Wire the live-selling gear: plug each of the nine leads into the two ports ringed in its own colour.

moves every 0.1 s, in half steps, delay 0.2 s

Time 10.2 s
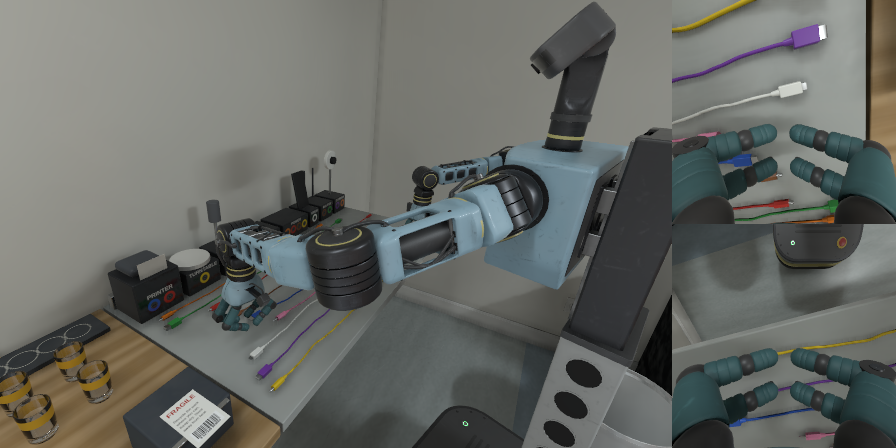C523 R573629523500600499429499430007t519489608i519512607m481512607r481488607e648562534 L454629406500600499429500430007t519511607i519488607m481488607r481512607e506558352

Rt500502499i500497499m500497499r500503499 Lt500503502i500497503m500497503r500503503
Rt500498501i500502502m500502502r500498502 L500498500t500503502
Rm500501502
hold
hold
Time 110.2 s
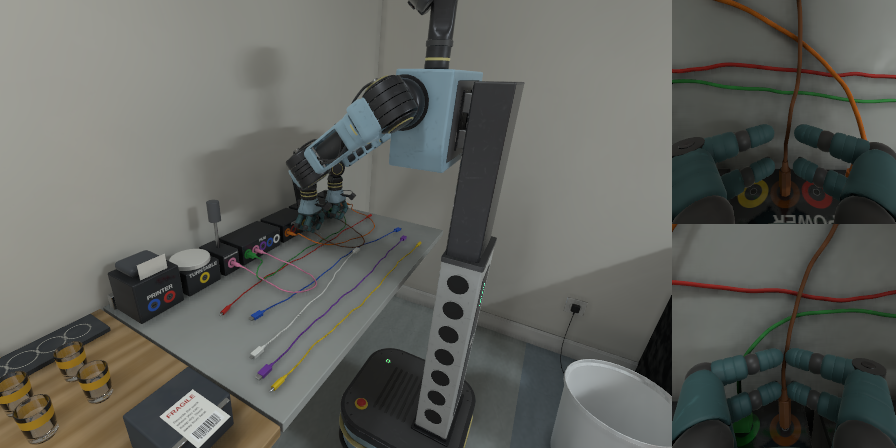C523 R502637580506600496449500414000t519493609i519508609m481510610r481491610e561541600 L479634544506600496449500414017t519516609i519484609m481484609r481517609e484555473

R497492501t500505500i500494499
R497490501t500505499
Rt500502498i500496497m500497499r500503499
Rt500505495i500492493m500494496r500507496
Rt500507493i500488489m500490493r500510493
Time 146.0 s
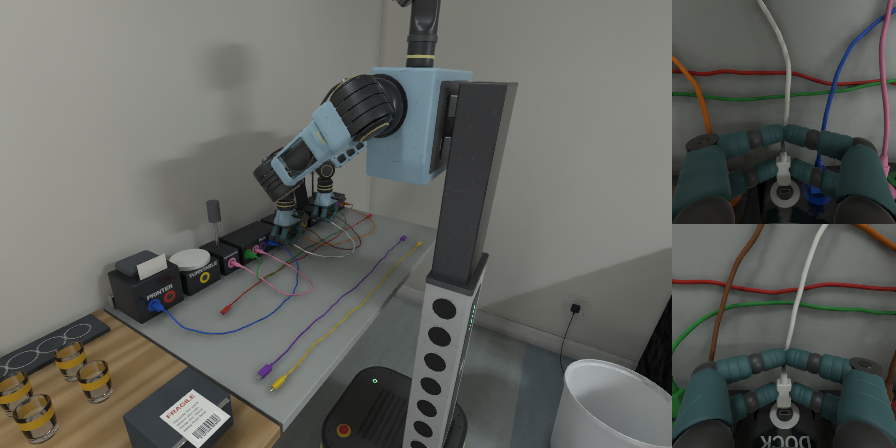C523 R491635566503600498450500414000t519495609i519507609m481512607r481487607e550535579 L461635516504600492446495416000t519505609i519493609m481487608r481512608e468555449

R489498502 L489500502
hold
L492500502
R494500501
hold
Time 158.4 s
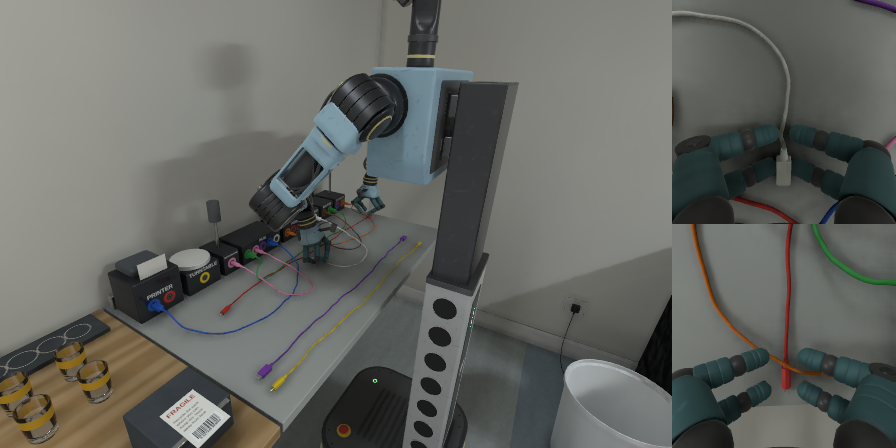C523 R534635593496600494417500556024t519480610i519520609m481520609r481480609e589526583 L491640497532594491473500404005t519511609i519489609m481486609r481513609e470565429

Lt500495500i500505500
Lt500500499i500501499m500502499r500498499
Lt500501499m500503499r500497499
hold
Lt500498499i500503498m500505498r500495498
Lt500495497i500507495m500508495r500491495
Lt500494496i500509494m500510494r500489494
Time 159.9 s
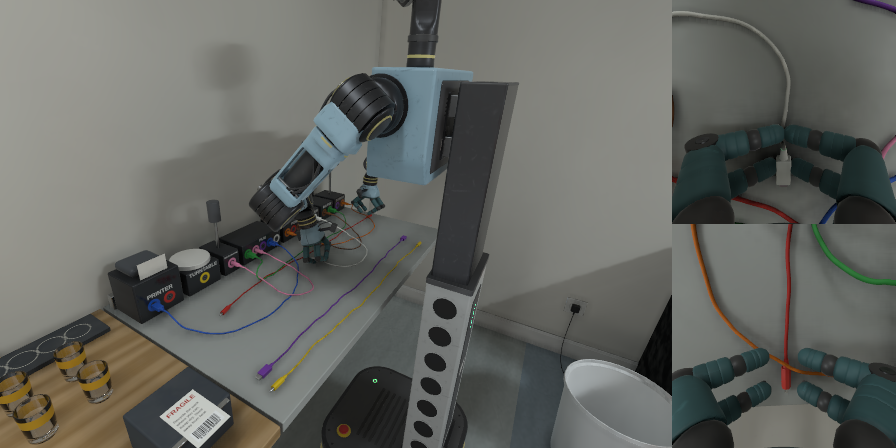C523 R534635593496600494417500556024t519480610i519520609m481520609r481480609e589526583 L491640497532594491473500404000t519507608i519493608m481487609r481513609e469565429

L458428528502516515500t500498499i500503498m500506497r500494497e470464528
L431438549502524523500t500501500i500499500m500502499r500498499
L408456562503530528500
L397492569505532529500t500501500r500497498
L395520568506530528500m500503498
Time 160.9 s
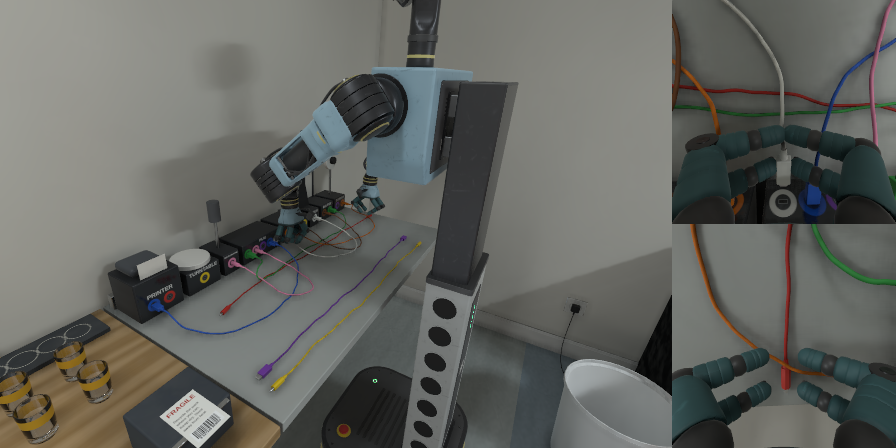C523 R534635593496600494417500556024t519480610i519520609m481520609r481480609e589525583 L465634514507599489449494414000t519506608i519495607m481487609r481512609e468555447

Lt500501501i500499501m500503499
Lr500497498
Lr500497498
Lt500499499i500502499m500505497r500495497
L499500497t500496497i500506496m500509494r500492494
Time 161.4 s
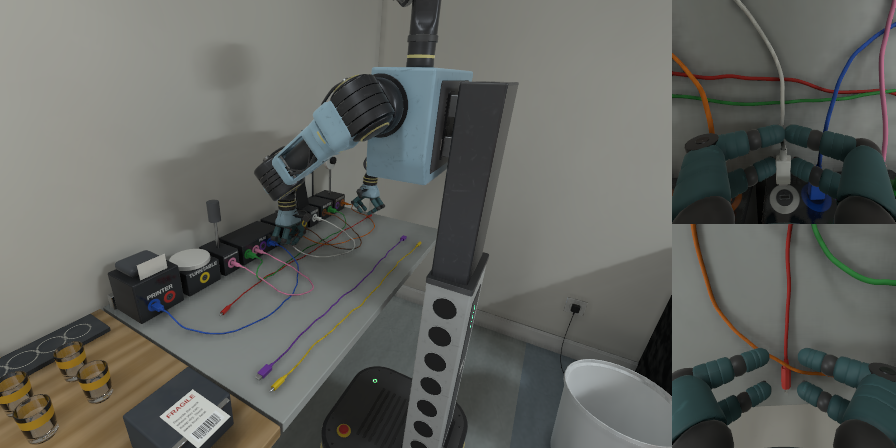C523 R534635593496600494417500556024t519480610i519520609m481520609r481480609e589525583 L463635515505599490449494414000t519507608i519493608m481486610r481513609e468555448

L493500500503500502500t500495496i500508494m500511492r500490493
L486498503506500506500t500498499i500503498m500506496r500494496
L482498505t500501501i500499501m500502499r500497499
L482498505i500498501
L482500505i500499500
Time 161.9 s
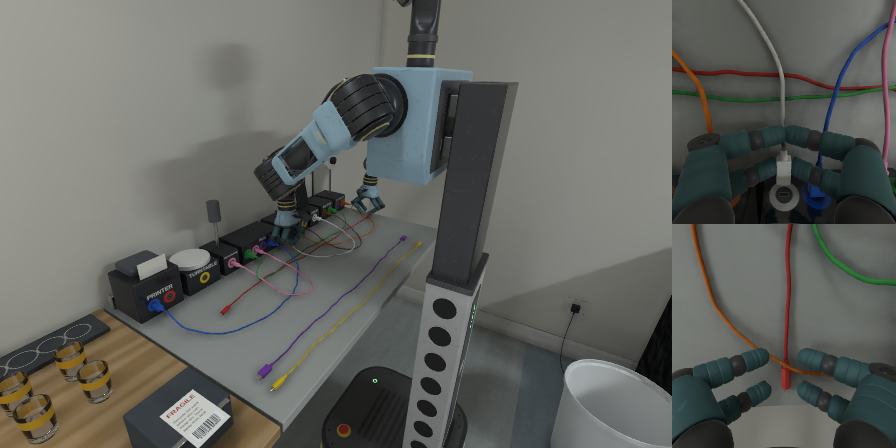C523 R534635593496600494417500556024t519480610i519520609m481520609r481480609e589525583 L462635516503600492449495414000t519507608i519494608m481487609r481512609e468555448

L484500506
Lt500498498i500504497m500507495r500494496
L493500500t500495496i500507495m500511493r500491494
Li500507494m500511492r500491493
Lt500499499i500502499m500506496r500495497
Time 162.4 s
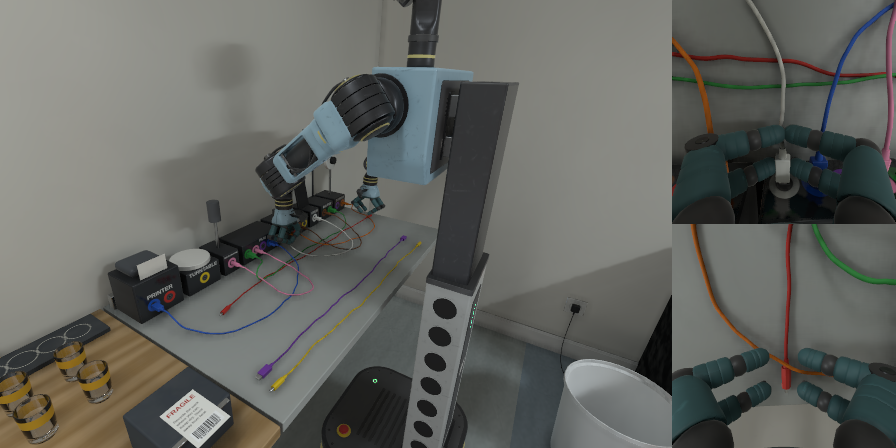C523 R534635593496600494417500556024t519480610i519520609m481520609r481480609e589526583 L459635517503600492449495414000t519506607i519494607m481487609r481511608e469554450

Lt500501501i500499501m500503498r500498499
Lt500501501i500498501
L499500497
Li500501500m500505498
Lt500497498i500505497m500508495r500494497
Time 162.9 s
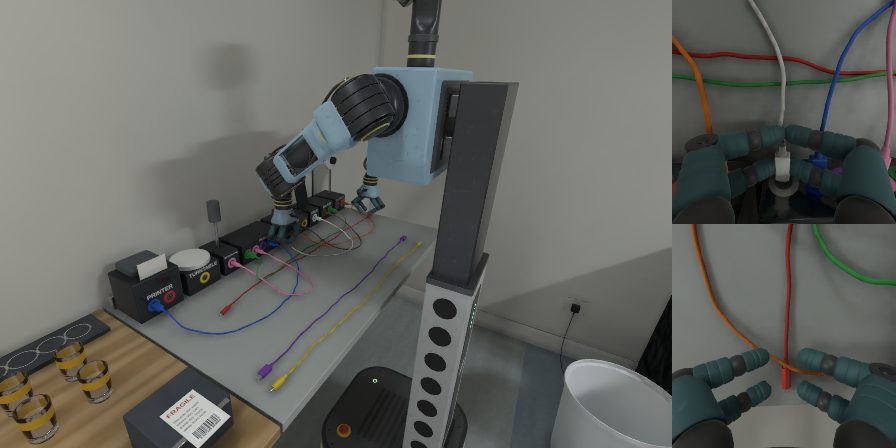C523 R534635593496600494417500556024t519480610i519520609m481520609r481480609e589526583 L459635518502600492449495414000t519507608i519493608m481486609r481512608e469554450

Lt500495496i500508494m500511492r500491494
Lt500496497i500505496m500510494r500492495
Lt500501500i500499500m500504498r500497499
Li500498501m500503499r500498500
Lt500501501m500503498
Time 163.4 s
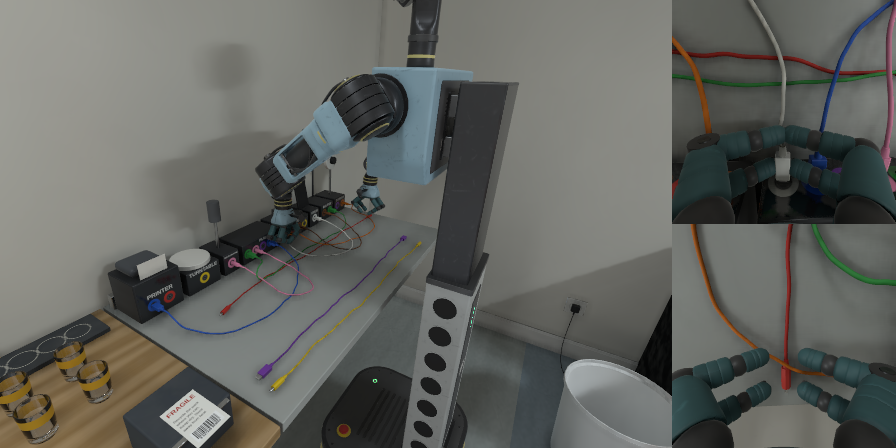C523 R534635593496600494417500556024t519480610i519520609m481520609r481480609e589525583 L459635517502600492449495414000t519507607i519494607m481486610r481511608e469554450

hold
Lt500498499i500504498m500508495r500494497
Lt500495496i500507495m500511492r500491494
Li500507495m500511492
Lt500499499i500501499m500506496r500496497
Lt500501501i500498501m500503498r500499499
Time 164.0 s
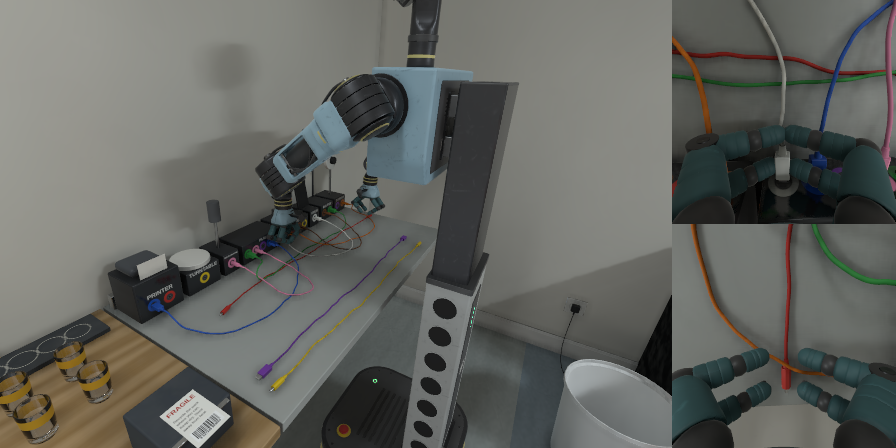C523 R534635593496600494417500556024t519480610i519520609m481520609r481480609e589525583 L459635517502600492449495414000t519506607i519495607m481487609r481511608e469554450

Lt500502501
hold
Lt500499499i500502499m500506497r500496498
Lt500496497i500505496m500509494r500492496
Lt500495497i500507495m500511493r500491495
Lt500497499i500504498m500508495r500493497
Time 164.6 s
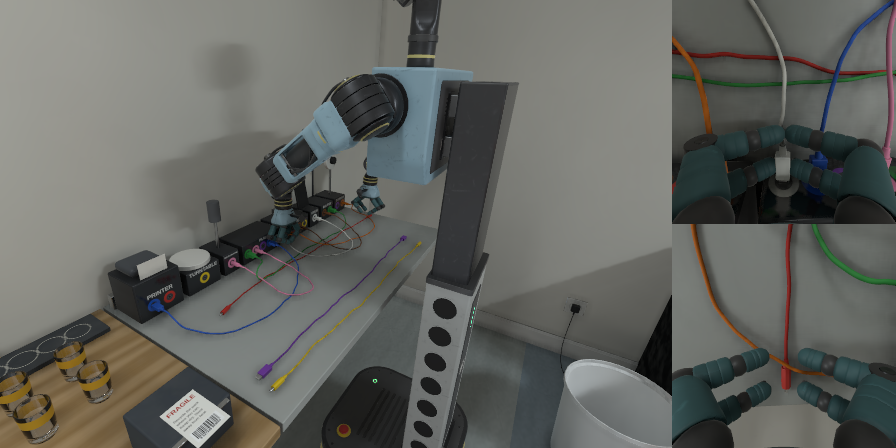C523 R534635593496600494417500556024t519480610i519520609m481520609r481480609e589525583 L459635518502600492449495414000t519508608i519493607m481486609r481512608e469554450

Lt500501501i500499501m500503498r500498499
Li500498501
hold
Lr500498499
Lt500498498i500504497m500508495r500494497
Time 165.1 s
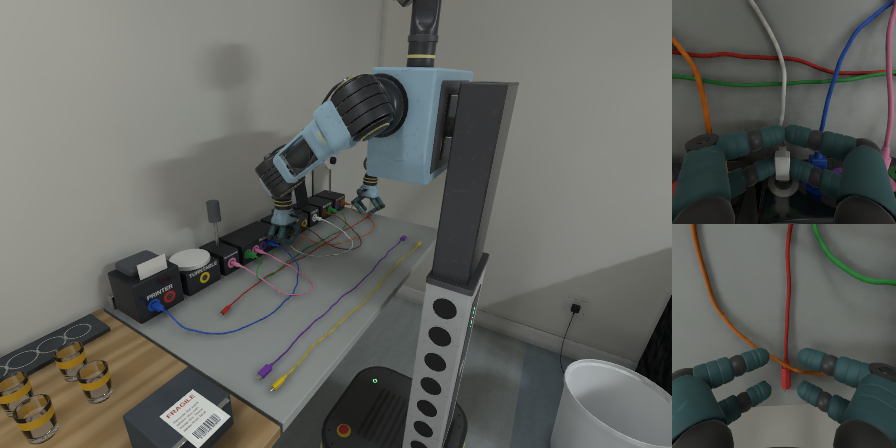C523 R534635593496600494417500556024t519480610i519520609m481520609r481480609e589525583 L459635518502600492449495414000t519508608i519493607m481486610r481512608e469554450

Lt500495497i500507495m500511493r500491495
Lt500495497i500507495m500511492r500491494
Lt500499500i500501500m500506497r500496498
Lt500502501i500498501m500503498r500499499
hold
hold
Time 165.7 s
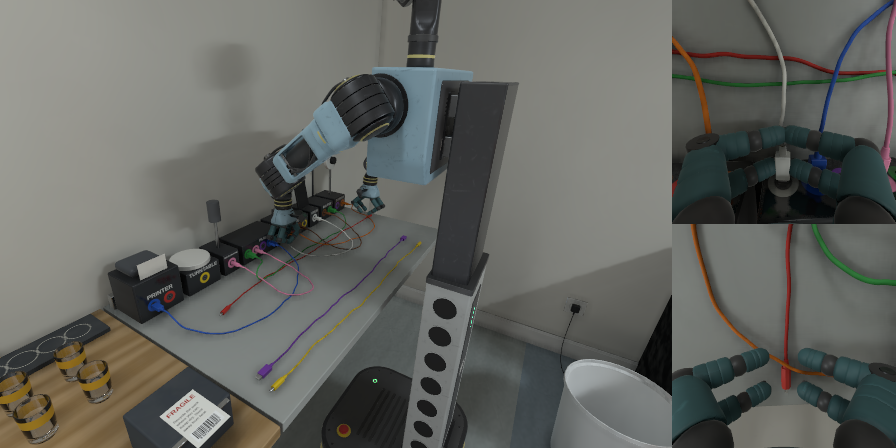C523 R534635593496600494417500556024t519480610i519520609m481520609r481480609e589525583 L459635517502600492449495414000t519506607i519494607m481486610r481511608e469554450

Lt500499499i500502499m500506496r500496498
Lt500496498i500506497m500509494r500492496
Lt500495496i500508495m500511492r500491494
Lt500497498i500504497m500508494r500493496
Lt500501501i500498501m500503498r500498500
hold
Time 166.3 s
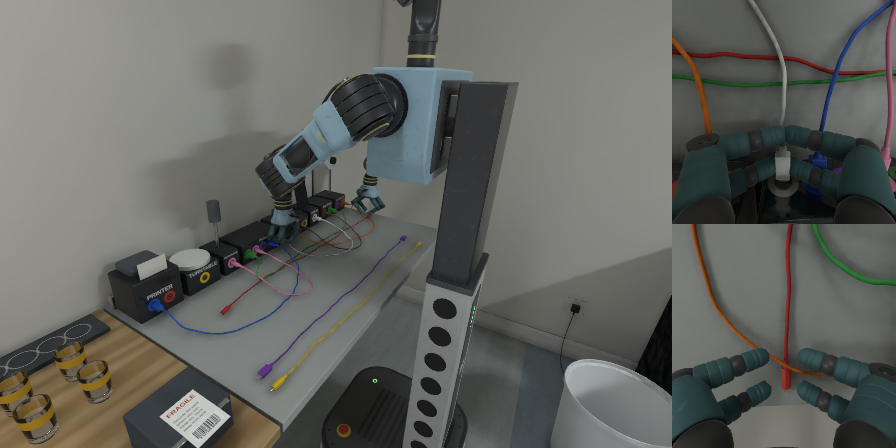C523 R534635593496600494417500556024t519480610i519520609m481520609r481480609e589525583 L459635517502600492449495414000t519506607i519495606m481487609r481511608e469554450

hold
Lr500498499
Lt500498498i500504497m500507495r500494496
Lt500495496i500507495m500511493r500491494
Li500507495r500491494
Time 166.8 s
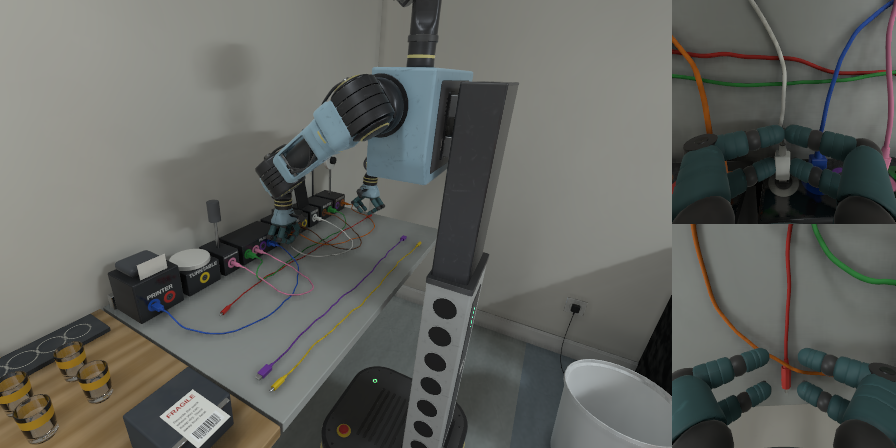C523 R534635593496600494417500556024t519480610i519520609m481520609r481480609e589525583 L459635518502600492449495414000t519507608i519493607m481486609r481512608e469554450

Lt500498499i500503499m500507496r500494497
Lt500502501i500498501m500503498r500498499
Li500498501m500503498
Lr500498499
L503498495t500499500i500501500m500505498r500497499
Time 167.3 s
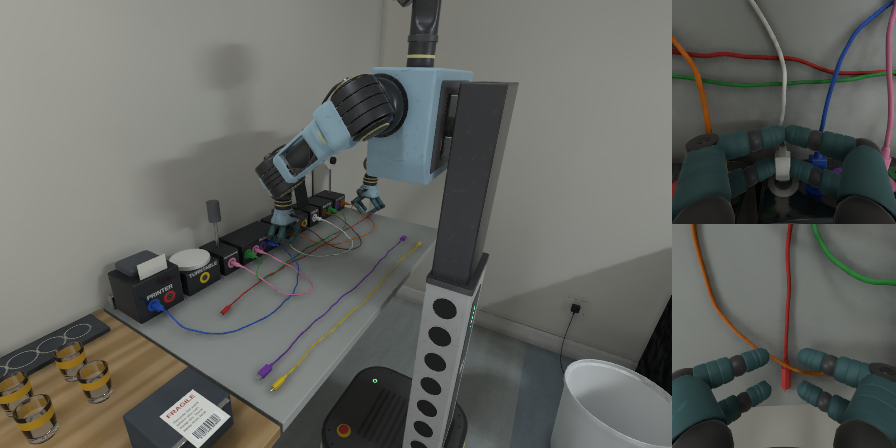C523 R534635593496600494417500556024t519480610i519520609m481520609r481480609e589525583 L459635518502600492449495414000t519508608i519493607m481486609r481512608e469554450

L504498493t500496497i500506496m500510494r500492495
Lt500493495i500510493m500514490r500488492
L503498495i500508494m500513491r500489492
Lt500498499i500503498m500508495r500493496
Lt500502501i500497501m500503498r500498499
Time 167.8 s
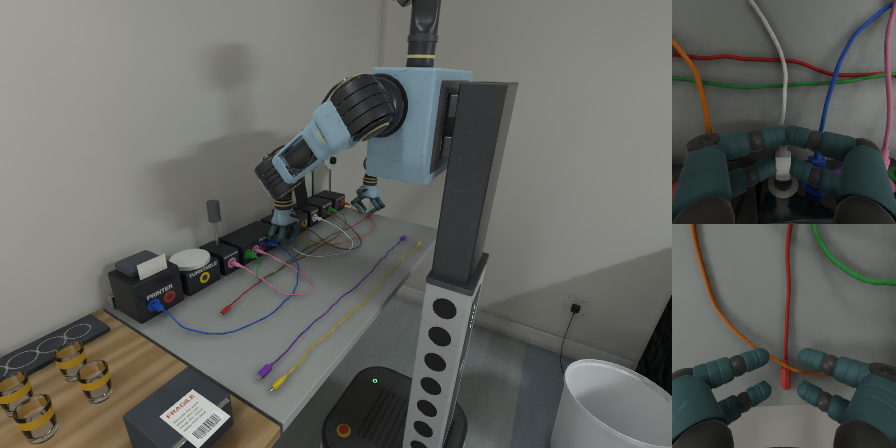C523 R534635593496600494417500556024t519480610i519520609m481520609r481480609e589525583 L459635517503600492449495414000t519506607i519495606m481487609r481511608e468554449

hold
Lt500502501i500498501m500503498
Lt500500501i500501500m500504497r500497498
Lt500496498i500506497m500509494r500492495
L499498497t500493495i500510493m500514490r500487491
Lt500493495i500509493m500514490
L497498498t500498498i500504497m500509494r500492495
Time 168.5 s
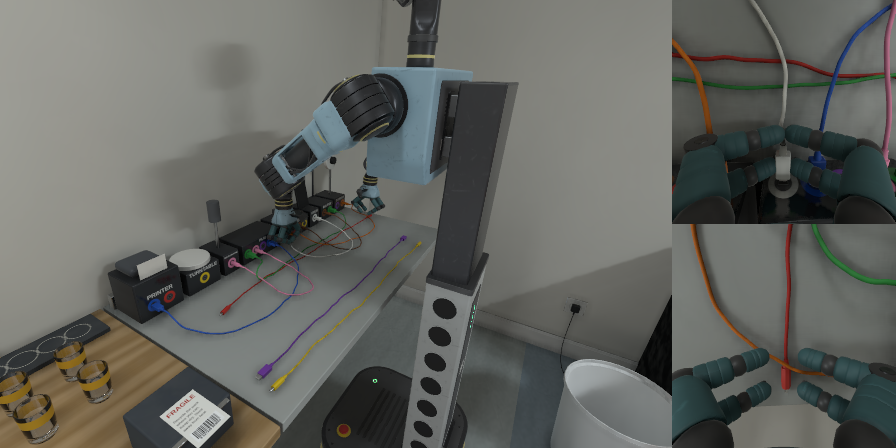C523 R534635593496600494417500556024t519480610i519520609m481520609r481480609e589525583 L460635517503600492449495414000t519507608i519494607m481487609r481512609e468554449

L497498498t500501500i500498500m500504497r500497498
L496498500t500502501i500497501m500503498r500498499
L494498501t500502501m500503498
L493498500t500501500i500500501m500505497r500497498
Lt500496497i500506496m500510493r500491494
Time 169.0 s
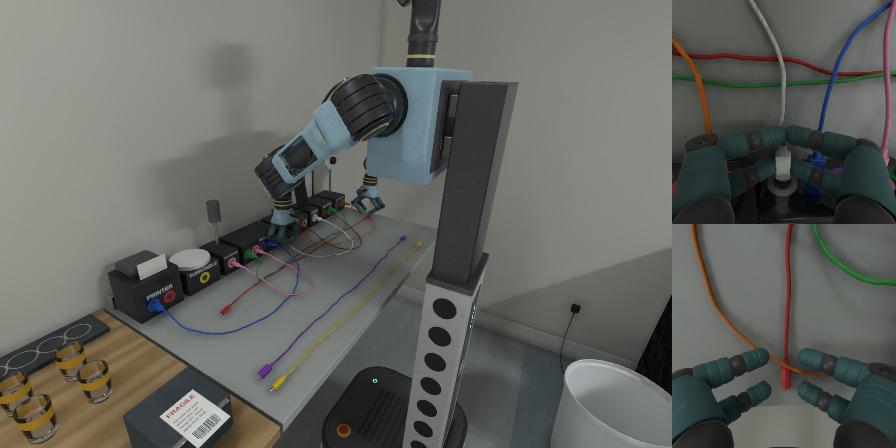C523 R534635593496600494417500556024t519480610i519520609m481520609r481480609e589525583 L459634517503600492449495414000t519508608i519493607m481486610r481512609e469554450

Lt500492494i500511492m500515489r500487490
Lm500515489r500486490
Lt500494496i500509493
Lt500494496r500487490
Li500509493
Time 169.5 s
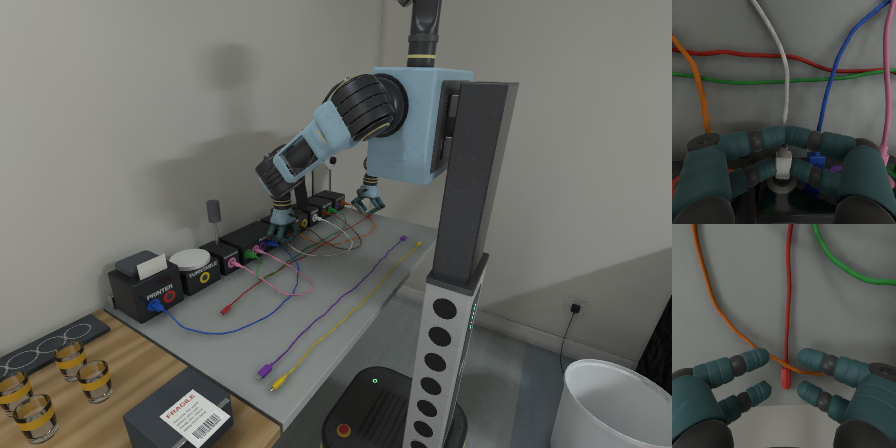C523 R534635593496600494417500556024t519480610i519520609m481520609r481480609e589526583 L458634517503600492449495414000t519506606i519495606m481487609r481511608e469554450

L498500499502500501500t500492495i500511491m500516487r500485488
L500500500503498502500i500512491
L500500500505498503500t500492494m500516486
L502500501508496503500
L500500500r500484487
L497500501
L496500502
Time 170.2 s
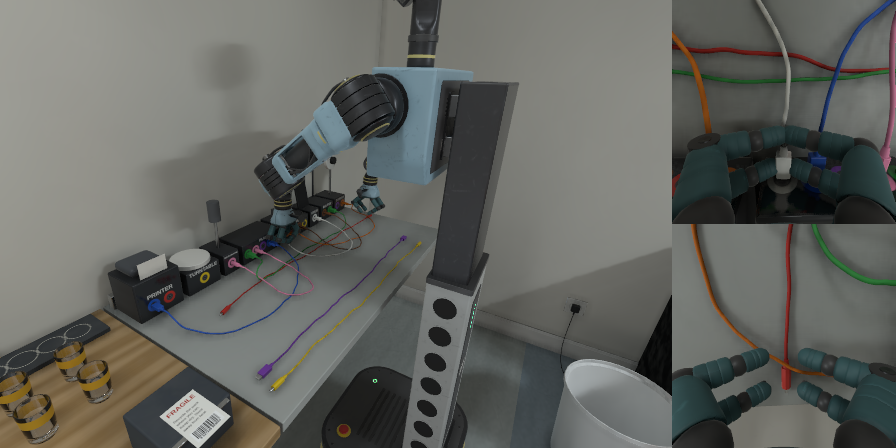C523 R534635593496600494417500556024t519480610i519520609m481520609r481480609e589526583 L458635518501600496450497413000t519505607i519495606m481488609r481511608e468554448

hold
hold
hold
L494500501502502501500
L494500501502502504500t500489491i500516485m500520481r500480482
L492502502t500488490i500517484m500521480r500480481
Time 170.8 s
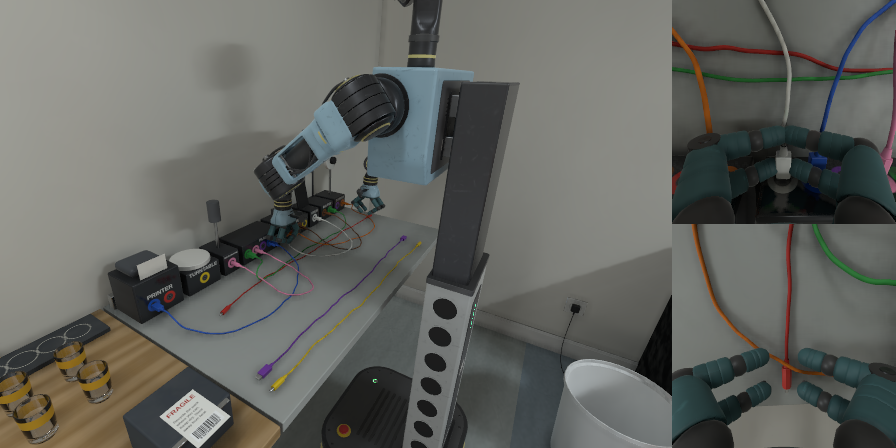C523 R534635593496600494417500556024t519480610i519520609m481520609r481480609e589526583 L458635518501600496451497413000t519505607i519495606m481488609r481511608e468554448

L488502504502502504500i500517483m500521479r500479480
L485502505501502503500
L484500506
L481500507m500521479
L480500509
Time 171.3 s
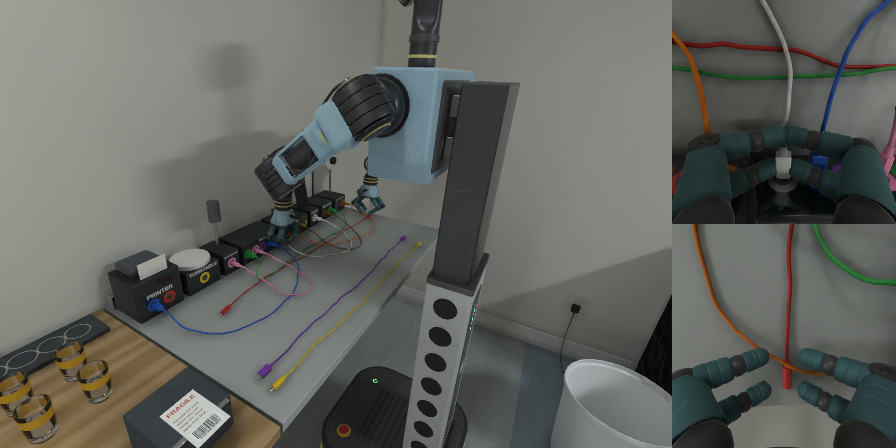C523 R534635593496600494417500556024t519480610i519520609m481520609r481480609e588526583 L458635518498600497450497414000t519505607i519496606m481488609r481511608e468554449

L480500509
hold
hold
hold
hold
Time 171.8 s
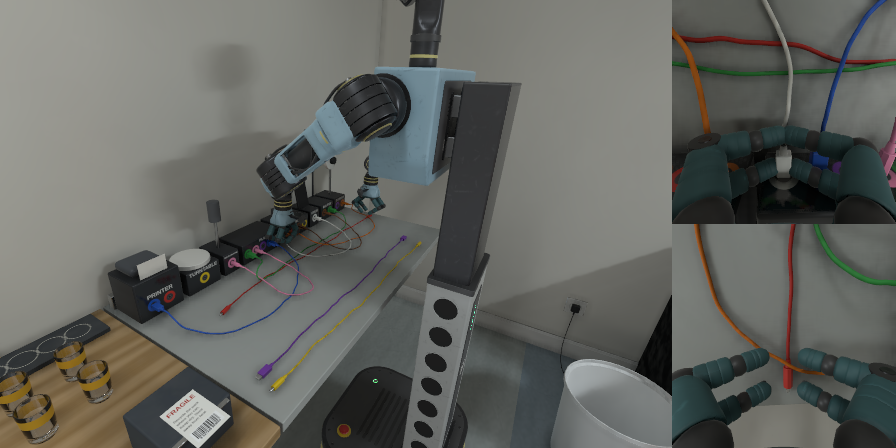C523 R535635592496600494417500556024t519480610i519520609m481520609r481480609e588526583 L457635519497600497450496414000t519505607i519495606m481488609r481511608e469554450

L496500500t500490492i500515487m500518483r500482484
L503500495t500492494i500513490m500516486r500484487
Lt500496496i500508494m500512490r500488491
L503500495t500505500i500497499m500503496r500498497
Lt500512502i500488502m500495500r500505500
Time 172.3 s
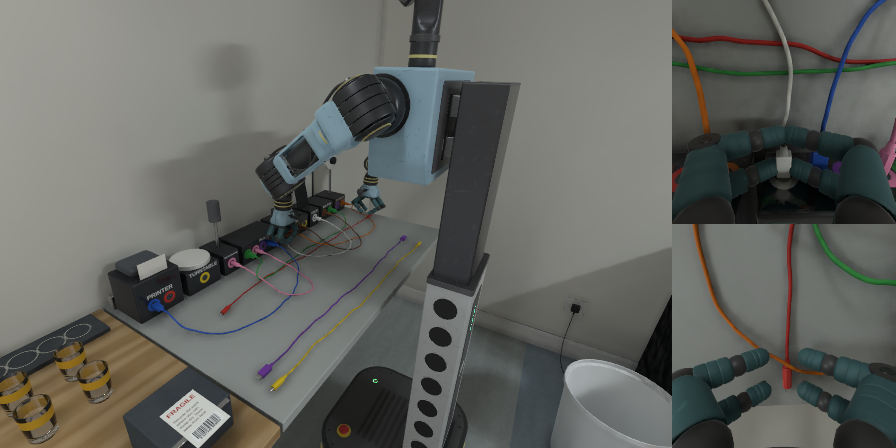C523 R534635593496600494417500556024t519480610i519520609m481520609r481480609e588526583 L457635519497600497450496414000t519505607i519495606m481488609r481511608e468554449

Lt500511502i500487503m500494500r500506501
Li500488503m500495501r500506502
Li500495502r500506503
Li500499500m500499500r500506502
L502498494r500506503
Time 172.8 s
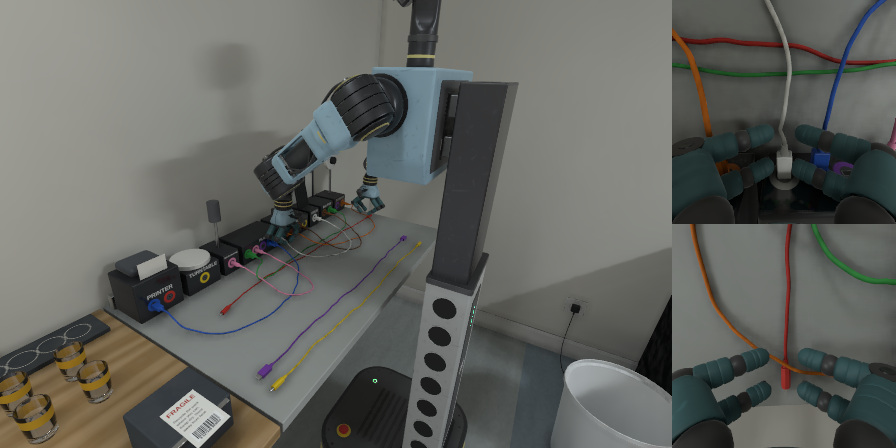C523 R534635593496600494417500556024t519480610i519520609m481520609r481480609e589525583 L457635519498600497449496414019t519517609i519482609m481482609r481515607e468554449

L508484491500496500500r500506503
L514468483501490498500t500502500i500498500m500498500r500509503
L515458462501472498500e467496451
L511458434501452498500t500502500r500502500e460500425
L503468402500436496500r500498499
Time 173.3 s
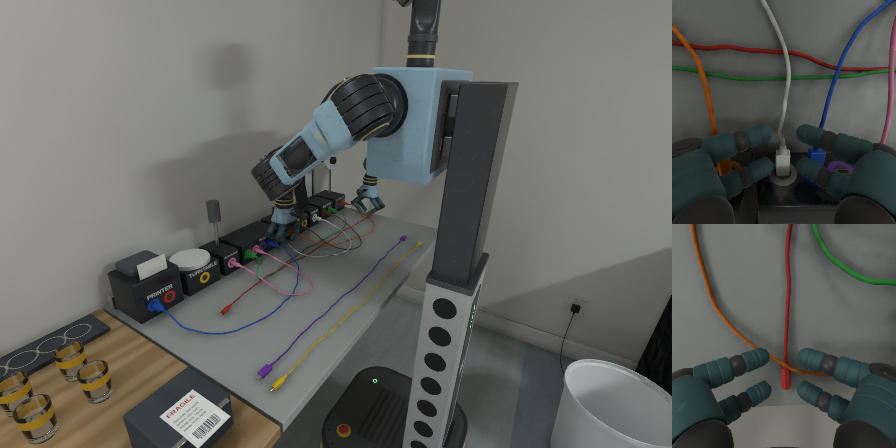C523 R534635593496600494417500556024t519480610i519520609m481520609r481480609e589525583 L459631517498600497454497411022t519519609i519481609m481481609r481523610e466554445

Rt500504500i500496500m500496500r500504500 L495480378500428496500r500497499
R502500501492500505500t500502499i500497499m500497499r500503499 L487488364500424496500
R501502506484500511500t500503500i500497500m500496500r500503500 L483492359500422496500r500498500
R504504512472500518500t500502499i500497499m500497499r500503499 L481492359500420496500
R505506515466502523500t500501500i500500501m500500501r500501500 L477490362500420496500
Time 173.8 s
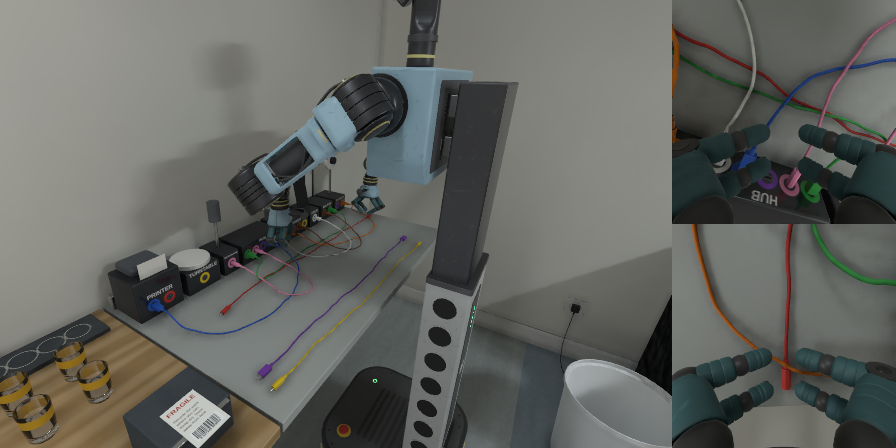C523 R534635593494599490417501556018t519482609i519517609m481517609r481483609e589526583 L458627495501600498498498400024t519520609i519480609m481480609r481521609e459556421

R505512515465502525500i500500501m500500501 L470494365502420497500
R503516514468502524500 L462498366501422498500
R501518510473500521500 L453506370501422498500e514464385
R500520504480500516500t500505500i500495500m500495500r500505500 L445510370501422498500e515458395
R499514502488500511500 L438514370501422498500
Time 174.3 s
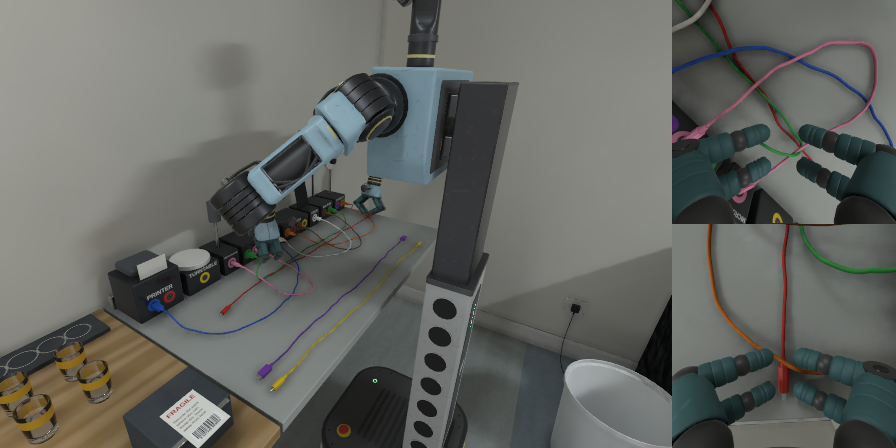C523 R535638595480593469417501556017t519484609i519516609m481517609r481484609e587530583 L452626469504600501550499413024t519520609i519480609m481480609r481520609e461553395

Rt500505500i500495499m500495499 L437514372503422499500
R501502498t500505500i500495500m500495500r500505501 L438518375503424499500
R502502497t500505500i500495500m500500501r500499500 L441522384503428499500
Rt500505500i500495500m500501500r500499500 L453532410502440501500
Rt500504500i500495500 L468538439502452501500
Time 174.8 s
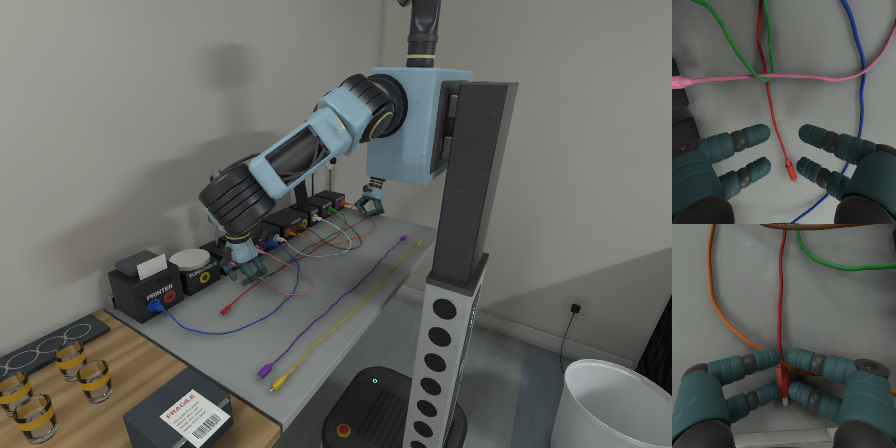C523 R534639596476590464417500556001t519492609i519509609m481512609r481488609e586533582 L440630445503600505587500450024t519520609i519480609m481480609r481520609e465544378

Rt500500499i500499498m500497499r500504499 L483532468
Ri500499498
Rm500497499 L497508493500494500500
Rt500501499i500498498m500496498r500504498
Rt500503497i500495496m500493496r500507496
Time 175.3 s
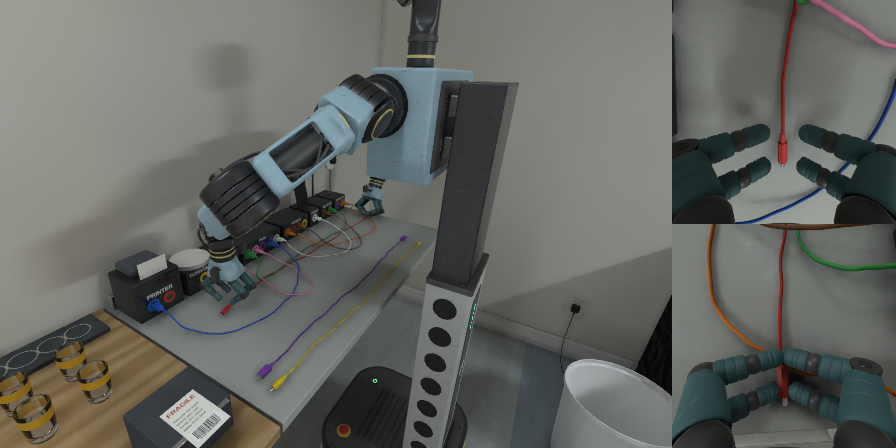C523 R534640596476590464417500556000t519493608i519507608m481512608r481489609e586533582 L435635437502600506595500469024t519520609i519480609m481480609r481520609e466543375

Rt500504497i500494495m500491495r500508495
Rt500501500i500499499m500496499r500503499
Rt500499501i500501501m500498500r500502500 L503498499
R505500496m500498499r500502499
R511500490500502500500m500498499
R517498485500504500500t500501499i500498498m500496498r500504498
R523496479500506500500t500503498i500495496m500493496r500506496
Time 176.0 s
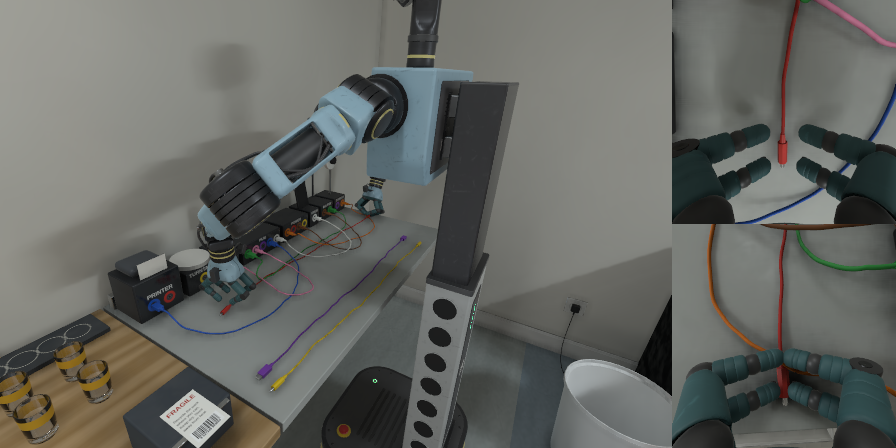C523 R534640595476590464417500556000t519493608i519507608m481511609r481489609e586532582 L435635437502600506595500470024t519520609i519480609m481480609r481520609e466543375

R528494475500508500500t500504497i500494495m500492495r500508495
R529492473500508500500t500502499i500497498m500494497r500506497
R530492472500510500500t500500501i500501501m500498499r500502499
R533494471500510500500
R535496468498512499500
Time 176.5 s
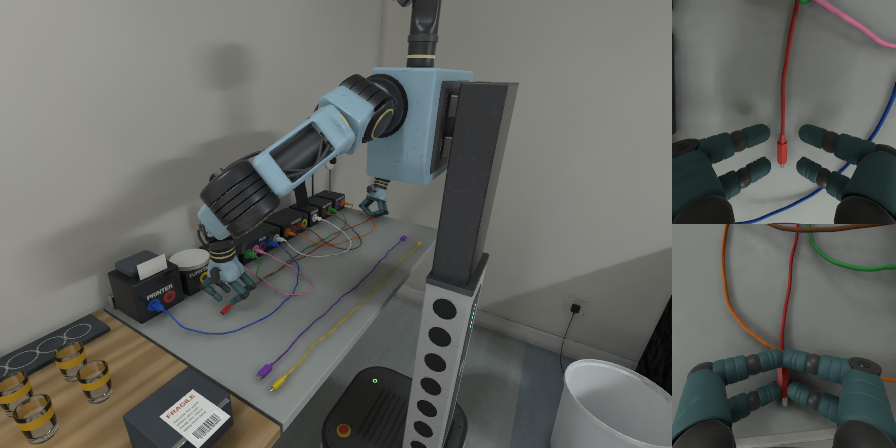C523 R539639591474590466420500560000t519493608i519506607m481511609r481489609e592529582 L435635437502600506595500470024t519520609i519480609m481480609r481520609e466543375

R539498465498514499500
R541498465500514500500t500501499i500498499m500496498r500504498
R541498465500514500500t500503497i500495496m500493495r500507495
R540498464499514502500t500504496i500494495m500492494r500508494
R540498464499514502500t500501500i500499499m500497498r500504498
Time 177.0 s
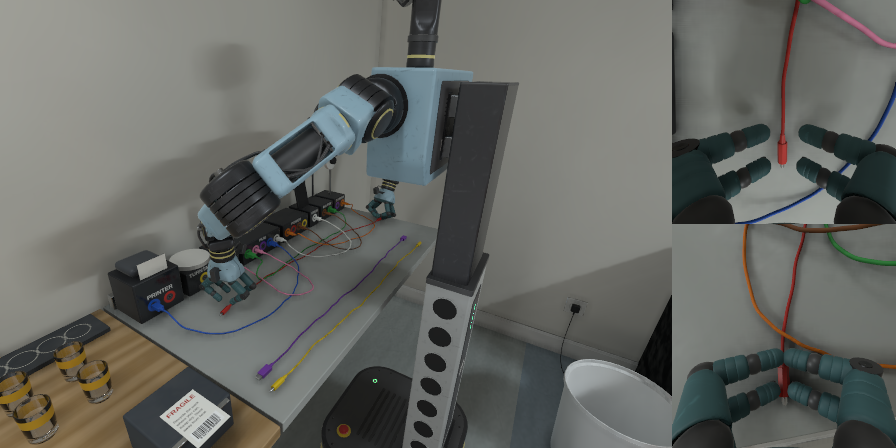C523 R546638585471590468426500567000t519493608i519506608m481511609r481489609e599525580 L435635437502600506595500470024t519520609i519480609m481480609r481520609e466543375

R540500466500514500500t500500501i500500501m500499500r500501500
R540500466500514500500
R538502467500512500500i500499500
R537504469
R532506473
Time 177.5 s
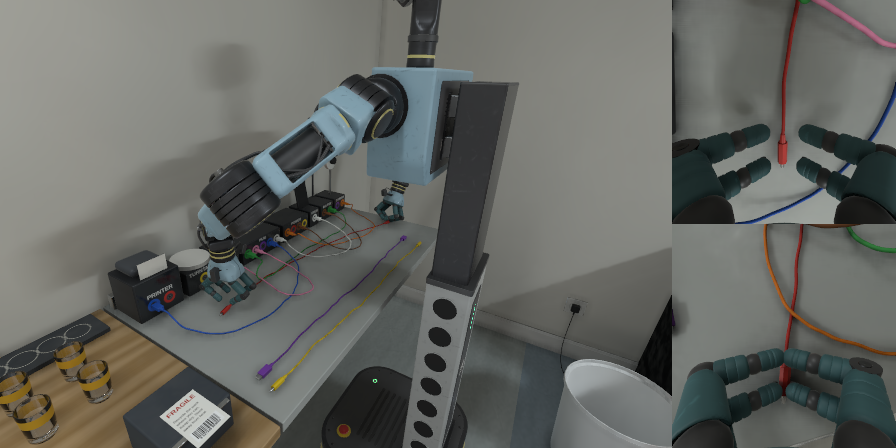C523 R554638579468590471433500574000t519493609i519507608m481509608r481491608e604521579 L435635437502600506595500470024t519520609i519480609m481480609r481520609e466543375

R528508475
R521508482t500500499i500500499m500499500
Rt500496500i500504500m500502500r500498500
R507506493t500492500i500508500m500505501r500494501
Rt500492501i500508501m500506502r500493502
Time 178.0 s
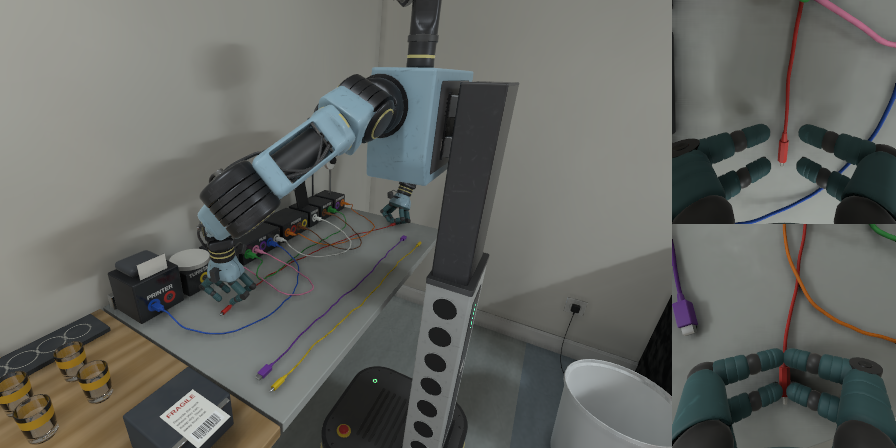C523 R558639575468590472434500575000t519492608i519508608m481511608r481491608e605520578 L435635437502600506595500470024t519520609i519480609m481480609r481520609e466543375

Rm500505502
Rr500496501
R501498498502500497500t500499500m500504501r500496501
R501492498508500488500i500501500m500503502r500496501
R499486494516500479500t500496500i500505500m500508501r500492501
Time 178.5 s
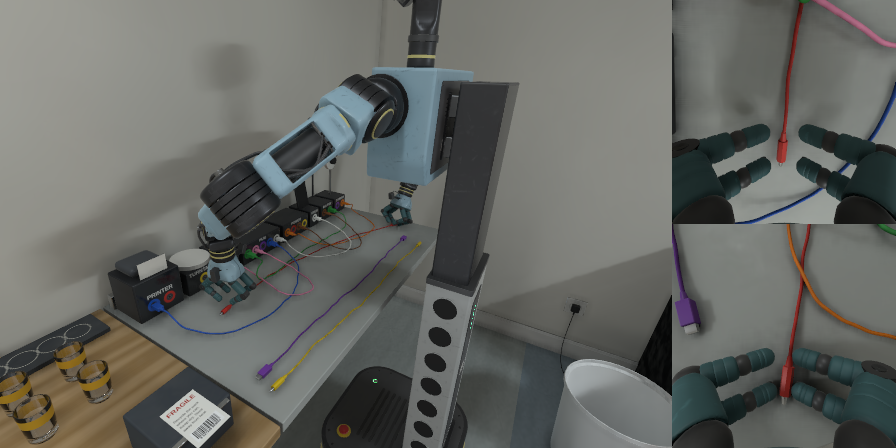C523 R559640574468590472434500575015t519484609i519515609m481515608r481485608e605520578 L435635437502600506595500470024t519520609i519480609m481480609r481520609e466543375

R492478490523500472500m500505501r500496501
R487476487530500467500m500502500r500498500
R483478489536500462500
R483484496535500468500r500501500
R486490503527502479500
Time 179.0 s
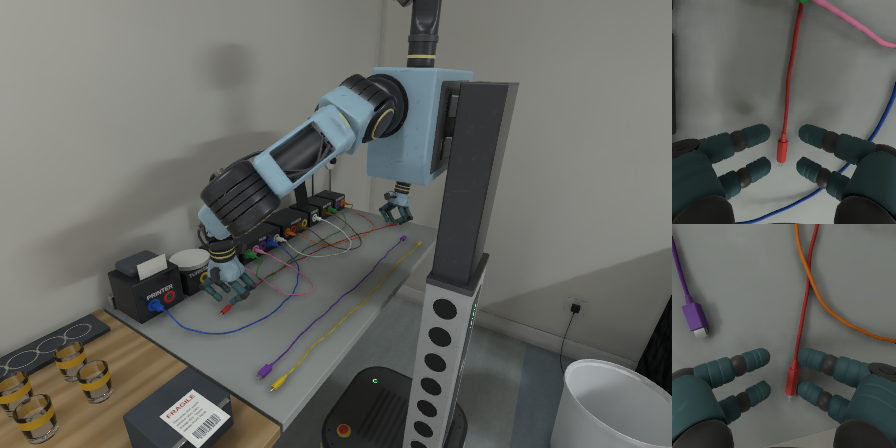C523 R559637572486598484433503575023t519480609i519520609m481521610r481479609e606518577 L435635437502600506595500470024t519520609i519480609m481480609r481520609e466543375

R494494506
hold
hold
hold
hold
